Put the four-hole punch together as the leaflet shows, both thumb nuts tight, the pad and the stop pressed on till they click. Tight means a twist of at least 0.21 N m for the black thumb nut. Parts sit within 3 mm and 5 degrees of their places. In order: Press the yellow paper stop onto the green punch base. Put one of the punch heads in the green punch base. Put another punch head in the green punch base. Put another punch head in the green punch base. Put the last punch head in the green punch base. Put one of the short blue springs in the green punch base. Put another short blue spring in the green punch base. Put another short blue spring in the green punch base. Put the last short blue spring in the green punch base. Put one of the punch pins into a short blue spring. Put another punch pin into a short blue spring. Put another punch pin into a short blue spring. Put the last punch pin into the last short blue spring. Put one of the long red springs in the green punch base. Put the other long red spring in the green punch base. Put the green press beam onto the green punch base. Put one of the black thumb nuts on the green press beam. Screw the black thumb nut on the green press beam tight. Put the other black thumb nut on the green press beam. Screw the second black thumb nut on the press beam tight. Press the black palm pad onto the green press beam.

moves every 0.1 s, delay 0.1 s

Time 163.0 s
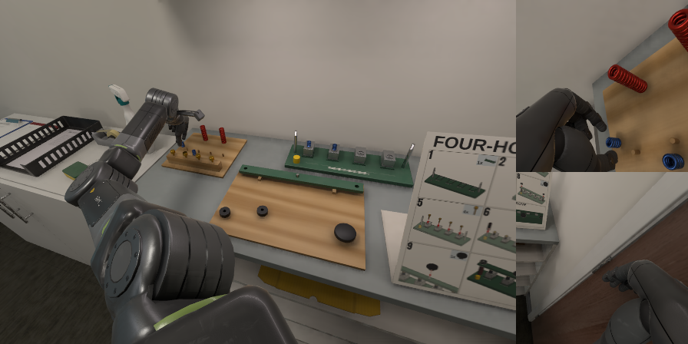C541 R612546186500600500589500546096t515488623i521606624m504606625r487607622l472604602e575547115 L421615433474597502492500400015t515474624i515431626m507456574r490460566l479461560e416578332 E562539

L501503499i500506500
Lt500496500i501507500
Lt500496500i500506500
Lt501497499i501505499m500500499
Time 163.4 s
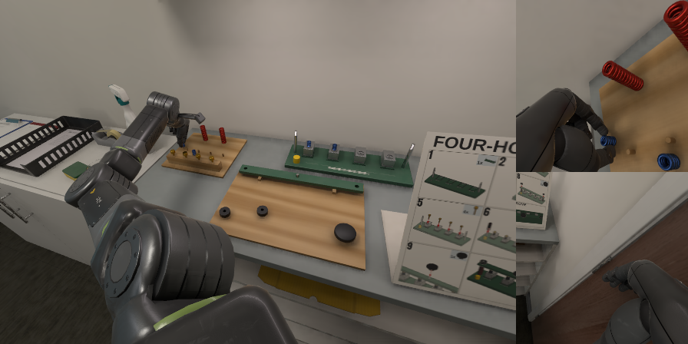C541 R612546186500600500589500546096t515488623i521606624m504606625r487607622l472604602e575547115 L421616432474597502492500400004t515467624i516440626m507456574r490460566l479461560e416579332 E562539

Lt501494499i501506498m500500497r500500497l500500498
L502498500l500500497
L502491500t500493498i501506498m500500497r500500497
L501482500m500500497r500500497l500500497
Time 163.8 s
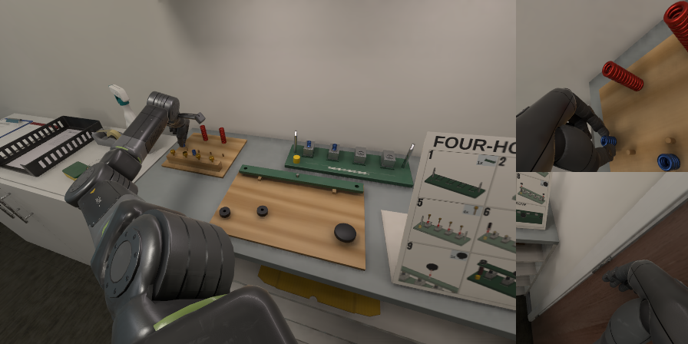C541 R612546186500600500589500546096t515488623i521606624m504606625r487607622l472604602e575547115 L421616432474597502492500400002t515466624i516441625m507456572r490460563l479461557e416579332 E562539

L502468499m500500497r500500497e501493504
L504457499m500500497l500499498e503492505
L514453497501501500500
L525456493501503500500t500495499m500500498r499499499l500499499
